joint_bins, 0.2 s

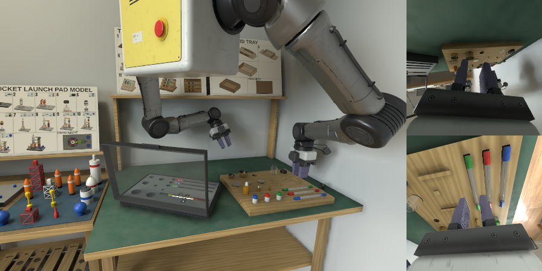R joints 37 34 -67 86 48 -77 78, 471 -200 95, 0 0 -100, -49 -87 0, 24. L joints 9 15 -11 93 51 -91 74, 450 174 141, 0 -57 -82, 86 -42 29, 26. Torso joints 716. Base. Camera -369 -477 422, 69 69 -22, 71 -70 2

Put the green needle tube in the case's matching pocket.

127 124 123 117 127 137 126 64 128 128 128 128 128 128 128 70 128 128 128 128
